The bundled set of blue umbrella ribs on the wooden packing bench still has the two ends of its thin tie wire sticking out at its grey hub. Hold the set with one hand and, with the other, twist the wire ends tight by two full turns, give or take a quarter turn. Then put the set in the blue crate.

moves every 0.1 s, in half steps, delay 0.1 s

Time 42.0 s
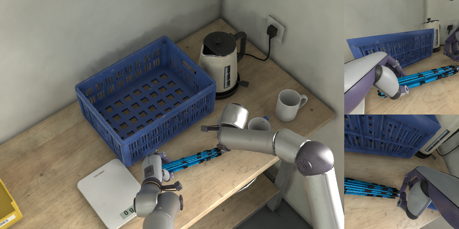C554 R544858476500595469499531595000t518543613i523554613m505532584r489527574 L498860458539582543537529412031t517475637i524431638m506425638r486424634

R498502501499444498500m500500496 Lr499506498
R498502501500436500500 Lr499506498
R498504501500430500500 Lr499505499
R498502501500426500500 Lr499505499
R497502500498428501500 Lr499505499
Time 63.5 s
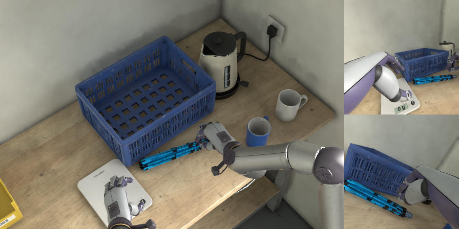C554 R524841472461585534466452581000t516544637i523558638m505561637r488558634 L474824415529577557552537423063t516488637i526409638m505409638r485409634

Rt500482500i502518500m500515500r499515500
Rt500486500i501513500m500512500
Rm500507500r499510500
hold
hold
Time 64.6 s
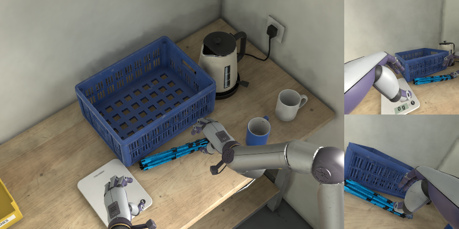C554 R523842473462586534466453581049t516519637i525584638m505584638r485585634 L474824415529577557552537423063t516488637i526409638m505409638r485409634

R485544524489506486500
R486552521486504485500r500501500
R488552514486502488500
R494548509490502493500
R495540506494500495500
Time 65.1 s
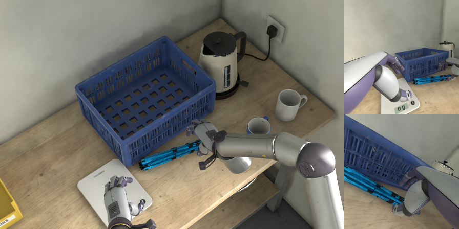C554 R520856478474593525465467587060t516513637i526589638m505589638r485590634 L474824415529577557552538423063t516488637i526409638m505409638r485409634

R496530505496500498500
R498520504497500500500
R498510501
R498504501
hold
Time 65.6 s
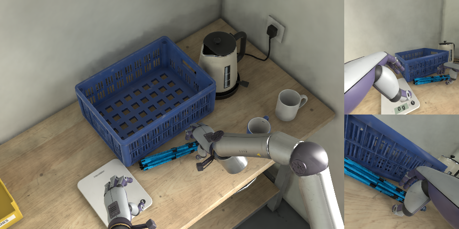C554 R519861479475594523464469588060t516513637i526589638m506589638r485590634 L474824415529577557552538423063t516488637i526409638m506409638r485409634

hold
Rt501503500i500498500m500497500r500498500
Rt501506500i500495500m500495500r500495500
Rm500495500
Rt500504500i499494500m500495500r500495500
Rt500504500i499494500m500495500r500495500
Rt500504500i499493500m500495500r500495500
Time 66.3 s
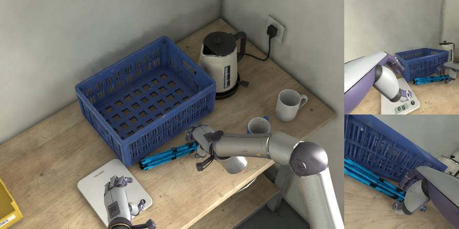C554 R519861479475594523464469588049t517519637i525584638m505584638r485585634 L474824415529577557552537423063t516488637i526409638m506409638r485409634

Rt500504500i499493500m500494500r500495500
Rt500504500i500496500m500495500r500495500
Rt499500500m500499500r500495500
Rt500513497i499491497m500497498r501493500
Rt502528493i499482495m500492497
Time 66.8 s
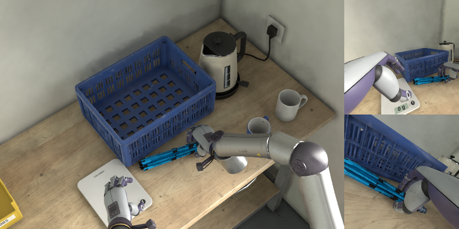C554 R519861479475594523464469588041t517521637i525578639m505578638r486576634 L474824415529577557552537423063t516488637i526409638m506409638r485409634

Rt504540486i498476492m500488495r500494498
Rt504538487i498477493m500489496r501493498
Rt503539486i498476492m500488496
Rt503538487r500494498
hold
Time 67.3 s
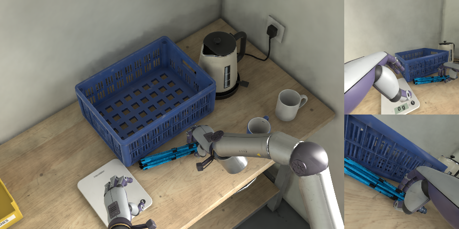C554 R519861479475594523464469588036t517524637i525576638m506577638r486574634 L474824415529577557552537423063t516488637i526409638m505409638r485409634

hold
Rt502531491i498481495m500490497r500495499
Rt501512498i499493499m500496499r500498500
Rt500499500i500501500m500501500r500501500
Rt500499500i500501500m500501500r500501500
Rt500499500i500502500m500502500r500502500
Rt500499500i500502500m500502500r500502500
Rt500496500i500504500m500504500r500505500
Rt499497500r499506500
Rt499499500m500502500
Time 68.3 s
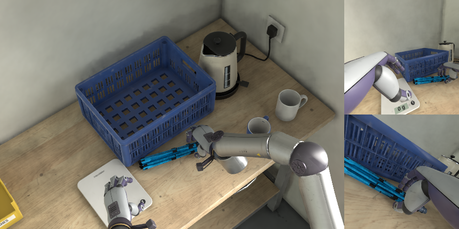C554 R519861479475594523464469588044t517520637i525581638m506581638r486578634 L474824415529577557552537423063t516488637i526409638m506409638r485409634

Rt499502500
R500500500
R500504500
R500508500
hold
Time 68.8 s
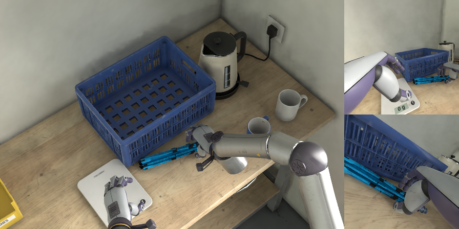C554 R519862479475594523464469588046t516520637i525583638m505583638r485583634 L474824415529577557552537423063t516488637i526409638m505409638r485409634

hold
Rt500503500i500496500m500497500r500497500
Rt500505500i499493500m500495500r501494500
Rt500505500m500495500
Rt500500499i500499500m500495500r501494500
Rt500507499i500494499m500498500r500494500
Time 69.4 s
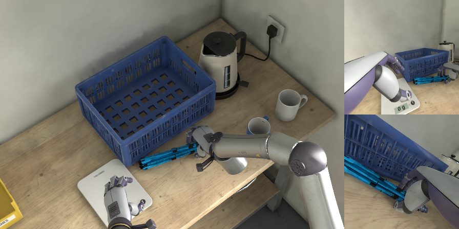C554 R519862479475594523464469588041t516522637i525579639m505579638r486577634 L474824415529577557552537423063t516488637i526409638m506409638r485409634

Rt502522495i499486496m500495498
Rt503537489i498478493m500491496r500494498
Rt504541486i498477493m500490496r501493498
Rt504541486i498477493
R500488500501500502500
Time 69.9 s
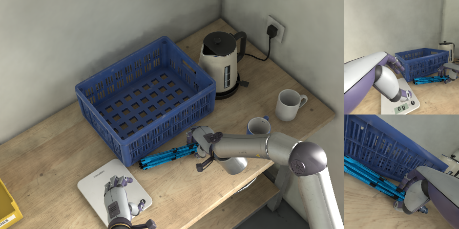C554 R519862479475594523464469588037t517523637i525577638m506576637r486574634 L474824415529577557552537423063t516488637i526409638m505409638r485409634

R502474499504498502500
R500456497506496505500
R500444497508494507500
R499438496508492507500
R498440497508490507500
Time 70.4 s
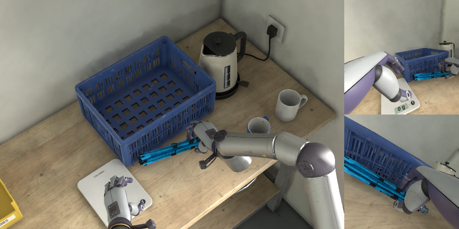C554 R519852478471592527462463585037t517523637i525577638m505576637r486573634 L474824415529577557552537423063t516488637i526409638m506409638r485409634

R496448498506492508500
R497458500505492506500
R497466500505494506500
R497476500504496505500
R497486500
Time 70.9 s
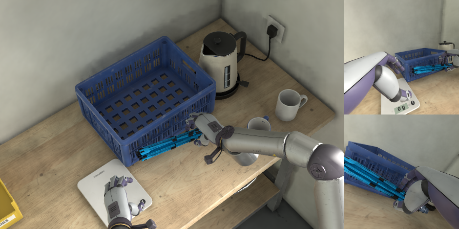C554 R518840478463588529459457580037t517523637i525577638m506576637r486573634 L474824415529577557552537423063t516488637i526409638m506409638r485409634

hold
hold
R500486500501496502500
R499468498504492505500
R496448498506486508500
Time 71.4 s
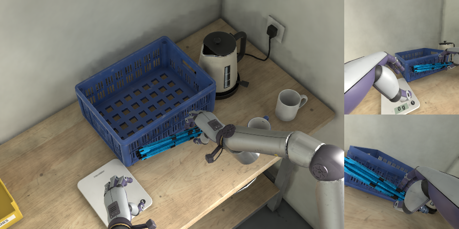C554 R517836478462588529457455578037t517523637i525577638m506576637r486573634 L474824415529577557552537423063t516488637i526409638m505409638r485409634

R492434499506480511500
R487418510504476512500
R482412523503476510500
R485430534502482506500
R486454538503490500500
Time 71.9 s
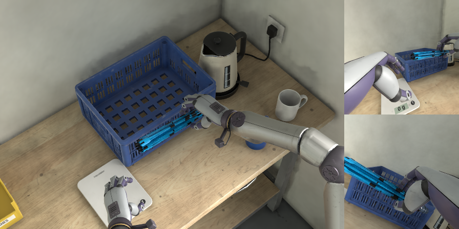C554 R514817481449582524447448567037t517523637i525577638m506576637r486573634 L474824415529577557552538423063t516488637i526409638m506409638r485409634

R487466540502494499500
R487468540502496499500
R483474560505498496500
R473480585508500491500
R466498595510504487500
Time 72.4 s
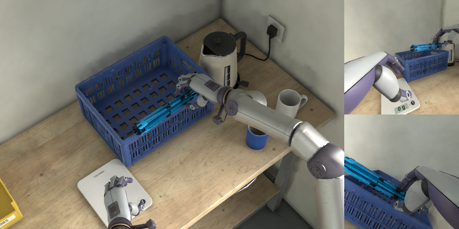C554 R510809495450584524442448562037t517523637i525577638m506576637r486573634 L474824415529577557552538423063t516488637i526409638m506409638r485409634

R462514593514506485500
R455536584516506481500
R448556571516504478500
R445570551518502477500
R446576531518500474500t503540485
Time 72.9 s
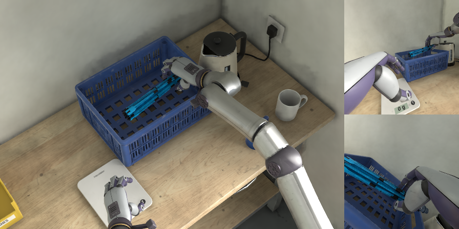C554 R499818517467588535435452559037t517523637i525577638m506576637r486573634 L474824415529577557552538423063t516488637i526409638m505409638r485409634

R448572514516498475500
R454568502513498478500
R462556496510496480500
R468546491508496484500
R477536492506496488500
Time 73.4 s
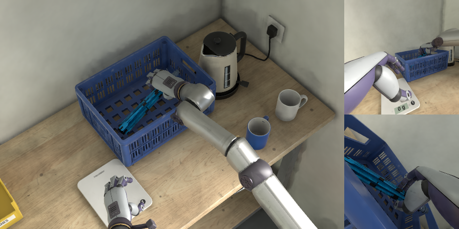C554 R488836520486588545424461552036t517523637i525577638m505576637r486573634 L474824415529577557552537423063t516488637i526409638m505409638r485409634

R485524494504498492500
R491514494501498494500
R496504498
Rt501540486r500493497
hold
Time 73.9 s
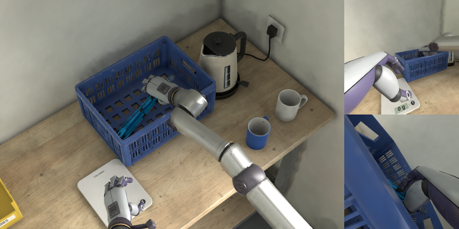C554 R485840518489588547421464549036t518524637i525577638m505576637r486574634 L474824415529577557552537423063t516488637i526409638m505409638r485409634

R500502500502500499500
hold
R500500500
hold
hold
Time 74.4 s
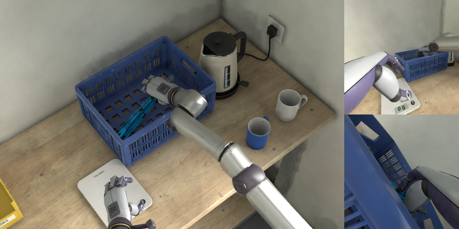C554 R485840518489588547421464549036t517524637i525577638m506576637r486574634 L474824415529577557552537423063t516488637i526409638m505409638r485409634

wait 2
Rt500525493i499486496m500495498r500496499
Rt500504500i500498500m500499500r500499500
Rt500499500i500501500m500501500r500501500
Rt500499500i500501500m500502500r500502500
Rt500499500i500502500m500502500r500503500
Rt500499500i500502500m500503500r500503500
